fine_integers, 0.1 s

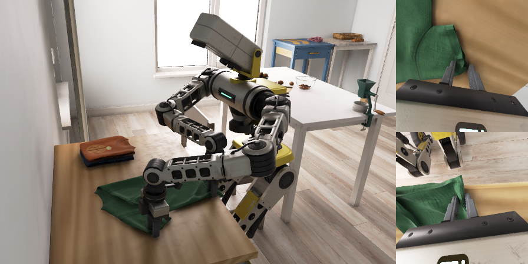R 255 163 14, -2 -6 -100, -1 100 -5, 17. L 519 260 14, 4 -5 -100, -1 100 -5, 30. Base. Camera 803 1041 710, -44 -80 -41, -88 47 3
25484,16328,1371,220,-31247,858,1737,51901,26048,1376,-232,31025,-807,3000,0,0,0

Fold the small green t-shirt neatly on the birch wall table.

25597,15948,1276,228,-31184,853,1333,51902,25623,1282,-231,31032,-796,2139,-5,-5,-1
